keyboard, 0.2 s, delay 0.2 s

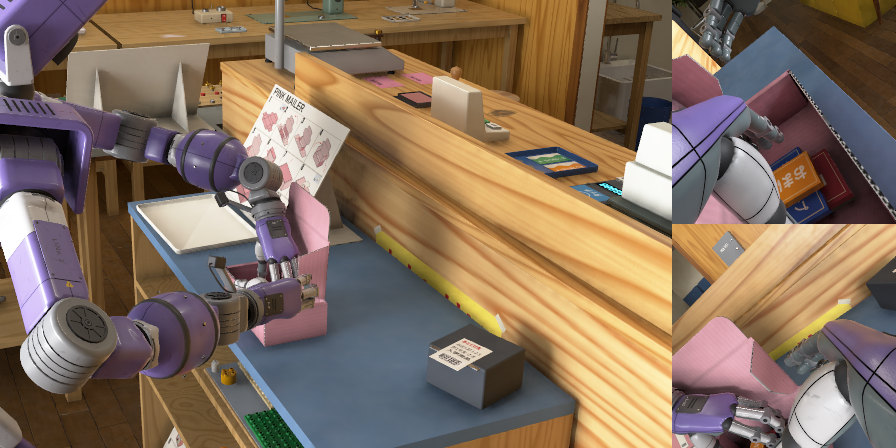R -86 731 1538, -15 26 95, 99 0 16, 96, tips 15 -12 123, 21 106 124, 4 106 125, -13 107 121. L -98 825 1699, 0 100 0, -41 0 91, 96, tips 15 13 123, 21 -104 125, 4 -106 125, -13 -107 121. Base. Camera 1670, 1 37 93, 100 -3 0

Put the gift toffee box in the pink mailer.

R> d1 f1 s3 k4 q3 l3 x31 thumb 0 8 0 index 0 -6 0 middle 0 -7 0 ring 0 -6 0 L> a23 r26 w22 k1 q4 l1
